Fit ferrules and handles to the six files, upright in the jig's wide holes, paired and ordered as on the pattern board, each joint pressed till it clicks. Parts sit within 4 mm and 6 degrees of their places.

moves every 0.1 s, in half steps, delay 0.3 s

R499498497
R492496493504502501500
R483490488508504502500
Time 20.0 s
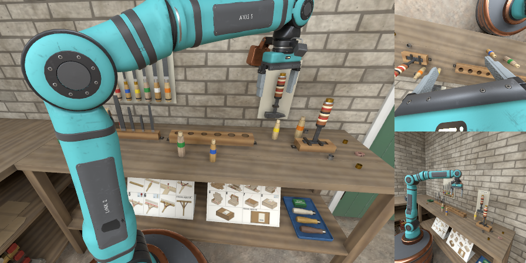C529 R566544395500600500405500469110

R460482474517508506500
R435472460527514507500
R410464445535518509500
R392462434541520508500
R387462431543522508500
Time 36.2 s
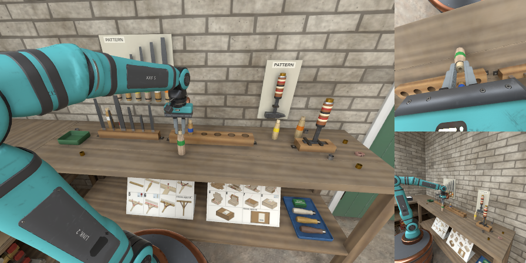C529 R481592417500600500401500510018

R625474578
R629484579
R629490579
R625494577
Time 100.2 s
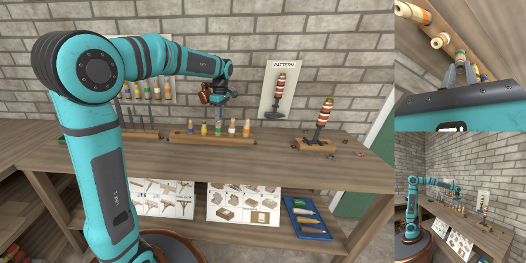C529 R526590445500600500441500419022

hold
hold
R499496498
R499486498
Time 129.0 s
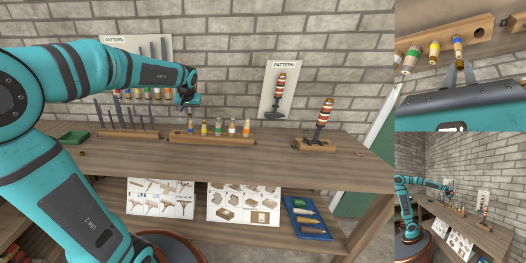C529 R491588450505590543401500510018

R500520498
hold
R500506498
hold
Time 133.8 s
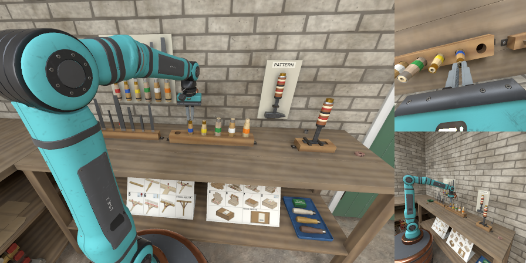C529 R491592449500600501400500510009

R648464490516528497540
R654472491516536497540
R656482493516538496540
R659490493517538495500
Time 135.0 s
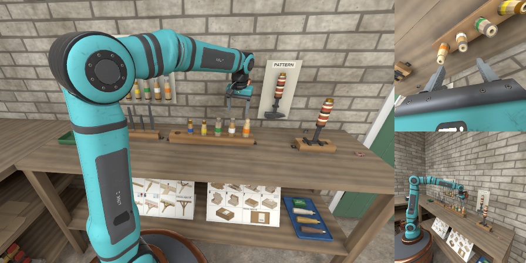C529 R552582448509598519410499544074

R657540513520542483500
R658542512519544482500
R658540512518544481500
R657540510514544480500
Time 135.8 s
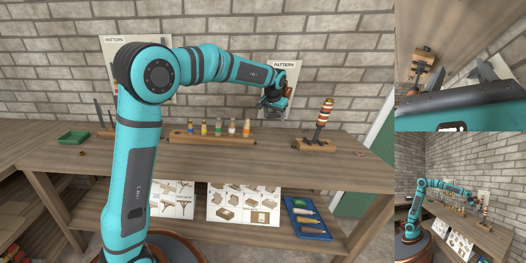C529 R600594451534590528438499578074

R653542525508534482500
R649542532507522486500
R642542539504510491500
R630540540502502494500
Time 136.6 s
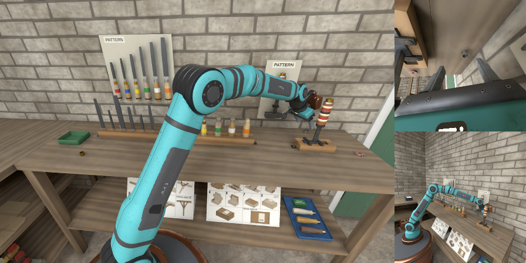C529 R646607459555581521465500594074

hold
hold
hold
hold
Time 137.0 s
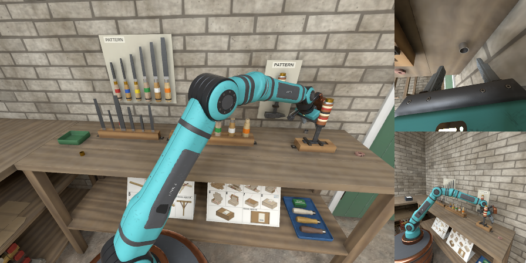C529 R656611463556580522464500593074

R498510499
R498522499
R498538499
R499548497
R499548497
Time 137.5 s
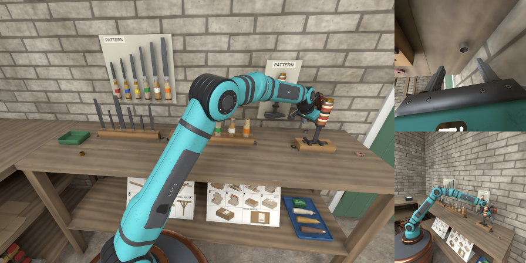C529 R656611463556580522464500593074

R499544497
R499528497
R499514497
hold
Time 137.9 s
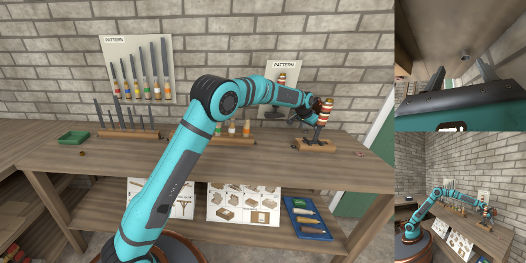C529 R656617463556580522464500593074

R499498497500500500460
R499496497500500500460
R499496497500500500460
R499496497500500500460
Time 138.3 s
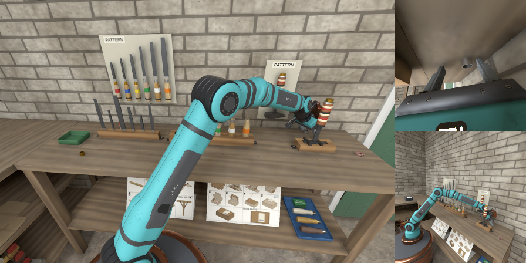C529 R656622463556580522464500593074

R499496497500500500476
hold
hold
R498496499
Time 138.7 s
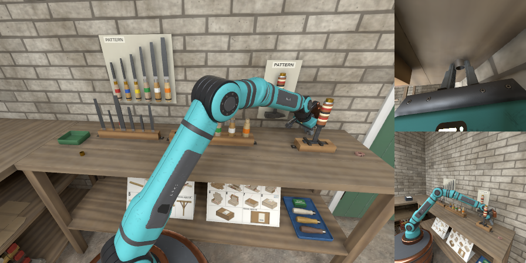C529 R656622463556580522464500593022

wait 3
R499482497
R495466496500498500500
R471444491500494500500
R441430481500490500500
R409422475500488500500
R387418469
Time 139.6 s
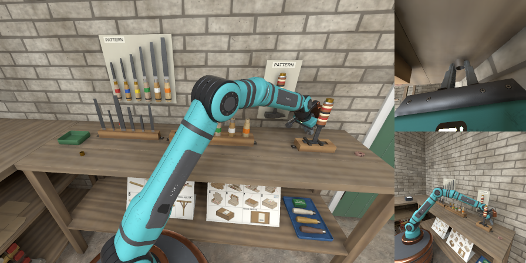C529 R656621463556580521464500593022

R378418465
R374418463500500500500
R372418464
R370420463501504498500
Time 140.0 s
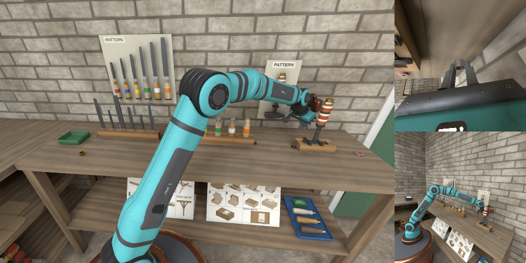C529 R646610460555580524459500591022

R370422463
R368428463501506498500
R365434465
R360440466501504498500
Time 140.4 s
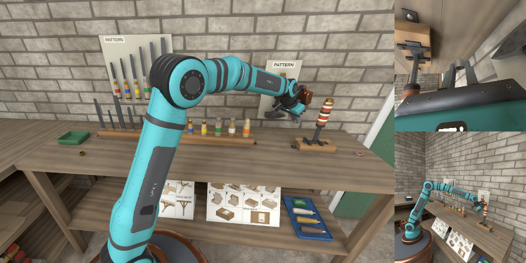C529 R627598455555580524459500591022

R357448468500504500500
R353456469
R350466471
R350474471500502504500
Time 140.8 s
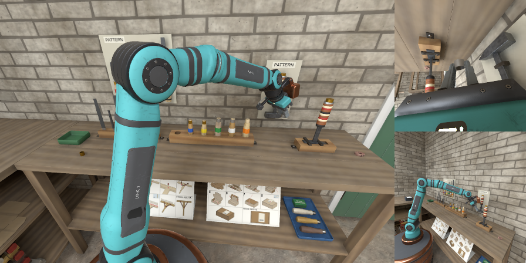C529 R606588450557579523462500592022

R353480473
R363486475
R389490482
R419494487499500502500
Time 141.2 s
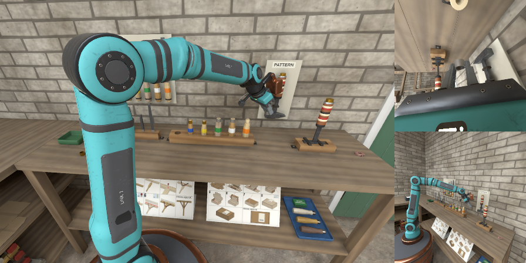C529 R584582446557579522463500593022

R452496492
R474496494
hold
hold
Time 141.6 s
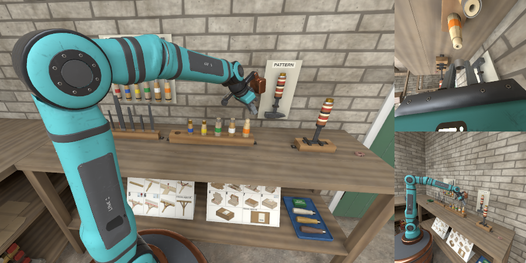C529 R566581443556580522463500593022

hold
hold
hold
R498510499
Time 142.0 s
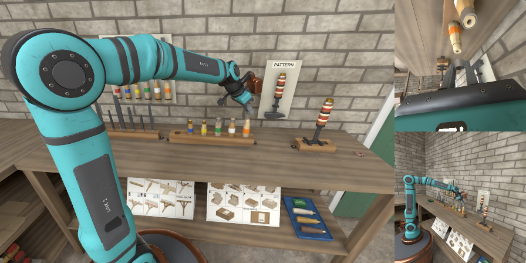C529 R563580442556580522463500593022

R498522499
R498530499
R499530497
R499526497
R499524497
R499522497
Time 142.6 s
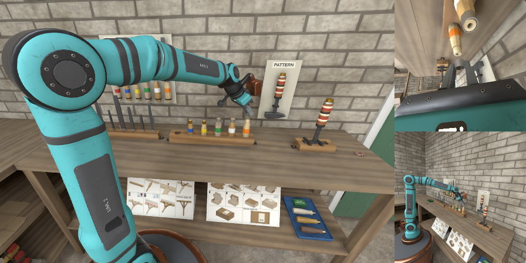C529 R562583442556580522463500593022

R501520498
hold
hold
R499500497
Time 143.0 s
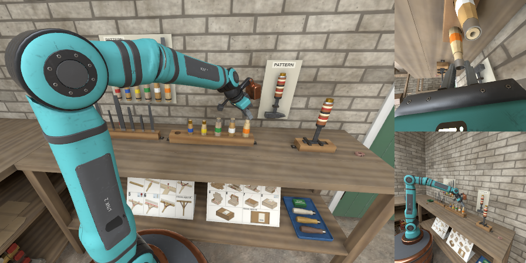C529 R562587442556580522463500593022

hold
hold
R499500497
R499504497
R499508497
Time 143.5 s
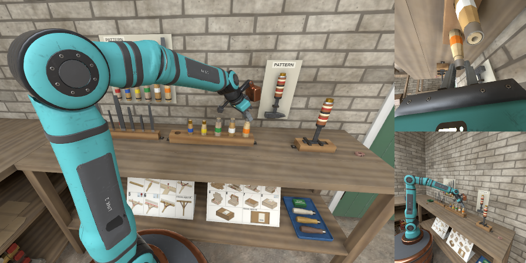C529 R563589442556580522463500593022

R499510497500502500513
hold
hold
hold
R499496497
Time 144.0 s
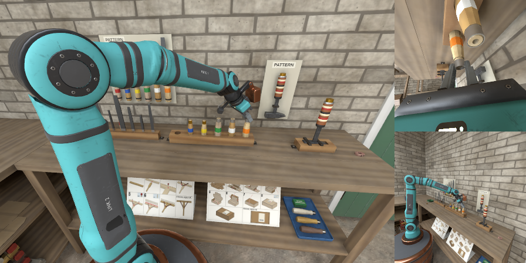C529 R563591442556580522463500593026

R498486499
R501476498499500502500
R499474497495500513500
R497478497489500528500
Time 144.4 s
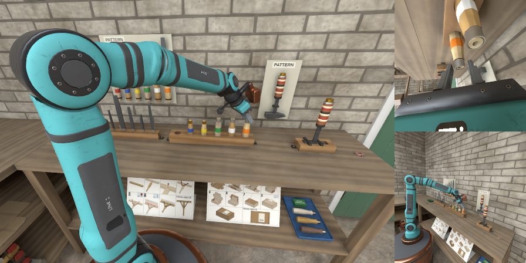C529 R563591442556580521464500593035

R494486498484500541500
R494490498481498550500
R493492497479498556500
R491492496478498558500
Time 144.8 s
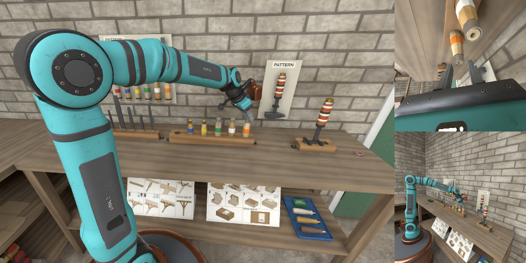C529 R563588442550585519464500593035

R491490496478500556500
R491490495480500552500
R493490495484500541500
R495492496488500530477
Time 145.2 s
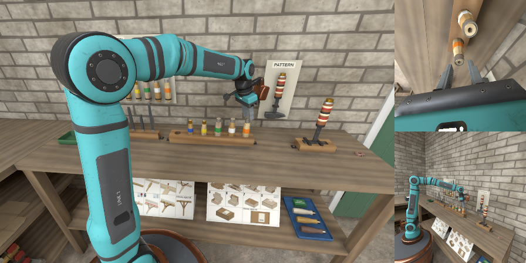C529 R562587442524597509464500593035

R497494497
R497496497496500509500
hold
R499498497
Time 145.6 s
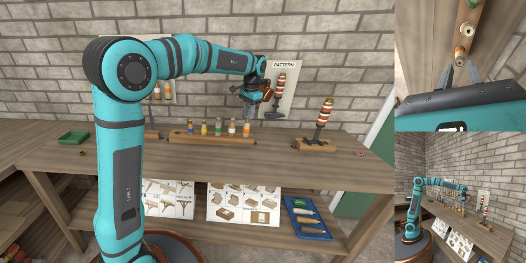C529 R561586442503600501464500593022

R499508497
R499518497
R499530497
R499536497
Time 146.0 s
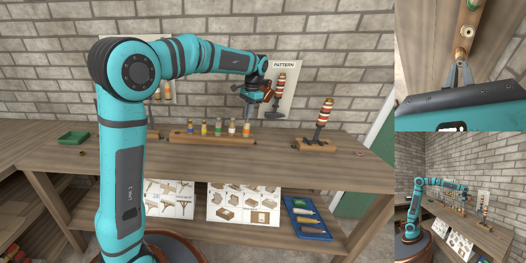C529 R561586442500600500464500593012

R499538497
R501542498
R501544498
hold
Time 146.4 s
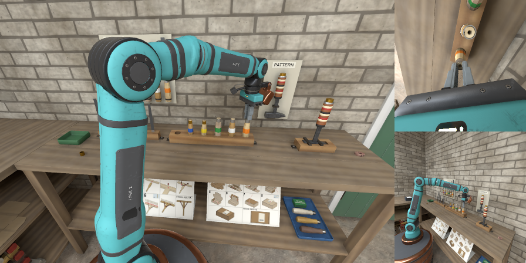C529 R561589442500600500464500593012

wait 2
R498532499
R498520499
R499510497
R499498497
R499484497
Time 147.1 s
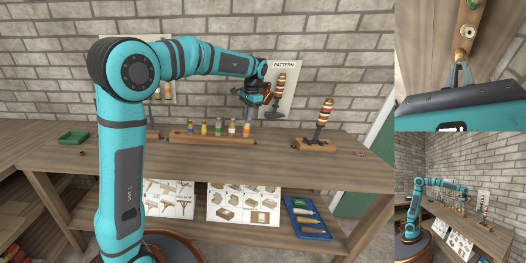C529 R561589442501600500464500593012

R494468498
R472450500500492500500
R445440502500480500500
R415444507500464500500
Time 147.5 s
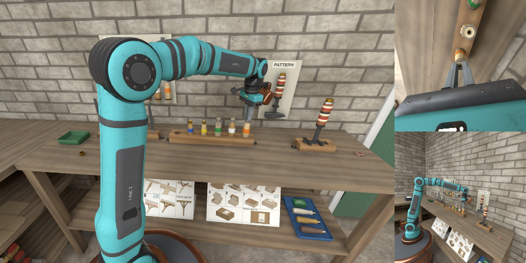C529 R561589442500600499464500593012

R394454509502448501522
R377464512502438501500
R364470513502432501500
R357474513500432500500
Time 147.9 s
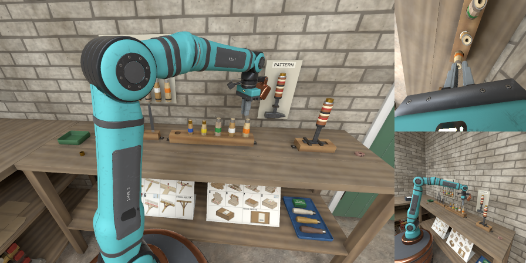C529 R555582442500600499457501590012

R354474514500432500500
R353474514500432500500
R353474514501430502500
R351474514501430502500
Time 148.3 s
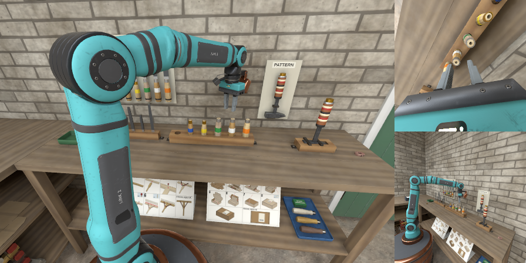C529 R536577445500600500429500571034

R352474515501430502500
R353474514501432502500
R353476515501432502500
R351474514500432502500
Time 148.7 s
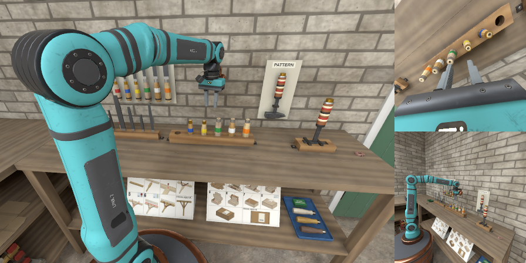C529 R514574447501600500409501541034

R351474515500430502500
R351474515500430502500
R351474516500430502500
R353474516500432502500
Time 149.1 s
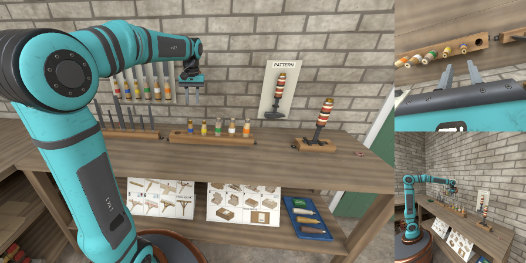C529 R492571450501600500400501506034

R351474514500432502500
R353474514499432502500
R351474514499430502500
R352474515502430501500
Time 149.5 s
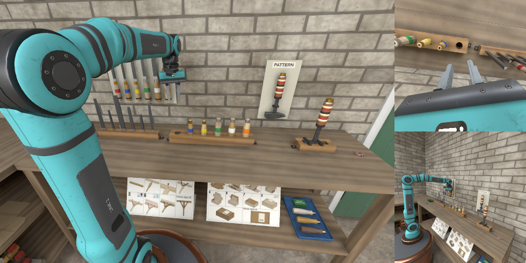C529 R469567452501600500405500470034

R351474515502430501500
R352476516500432503500
R352476516500432503500
R352476515498432501500
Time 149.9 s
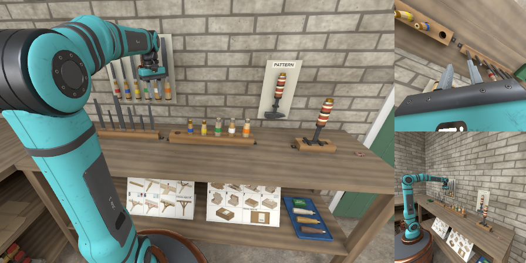C529 R447563455501600500422500438034

R351476517498430501500
R356474516501432502500
R365476514501436502500
R391480511501450502500
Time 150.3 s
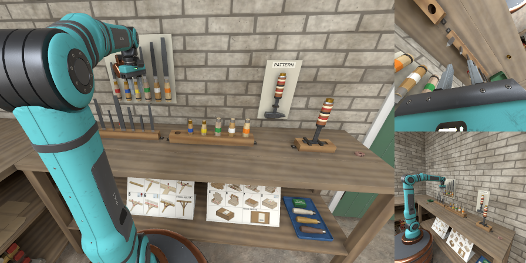C529 R425560457501600500449500414034

R419486508499462502500
R452490505
hold
R490498499500496500500
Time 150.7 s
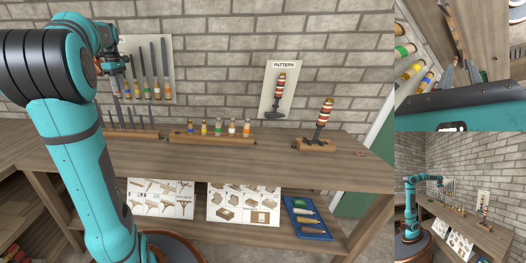C529 R404557460501600500481500402034

R498498498
hold
hold
hold
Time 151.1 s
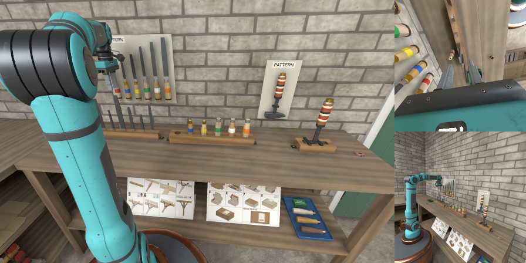C529 R398556460500600499490499401034

hold
R502496498
hold
R504498498
hold
R502498500
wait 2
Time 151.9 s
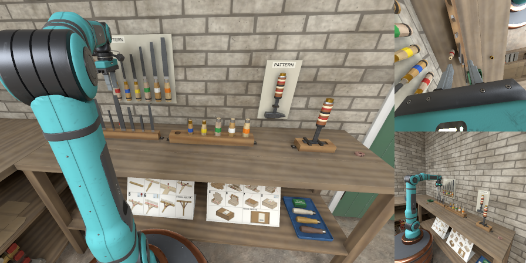C529 R398556460500600500490500400034

hold
R502508498
R502520498
R502534498
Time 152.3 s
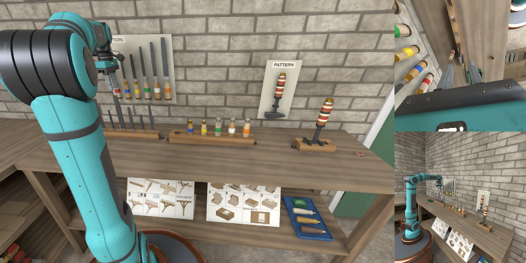C529 R399556461500600500490500401034

R500544498
R500550498
R500552498
R500552498
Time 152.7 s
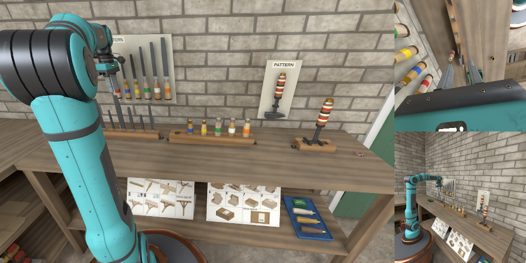C529 R399559461500600500490500401034

R502550498
R502546498
R502538498
R500524498
